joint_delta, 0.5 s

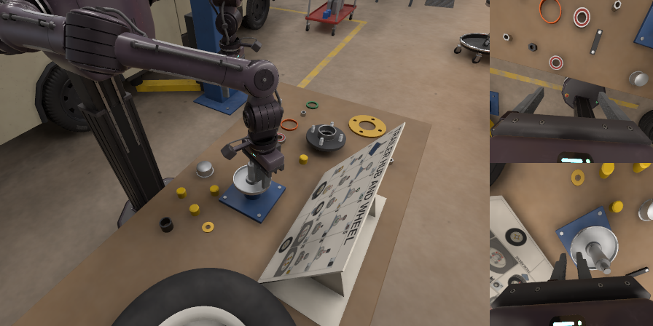R joints 93 -2 -121 47 -67 23 76, 609 -41 120, 1 1 -100, -92 39 0, 19. L joints 106 66 -111 137 -81 0 -11, 326 237 184, 0 0 -100, 17 -99 0, 106. Torso joints 783. Base. Camera 846 -454 664, -41 58 -71, 84 55 -4

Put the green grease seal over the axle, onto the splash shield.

R570723546836493399578500 L518566414254547502187466 T501 B500500500
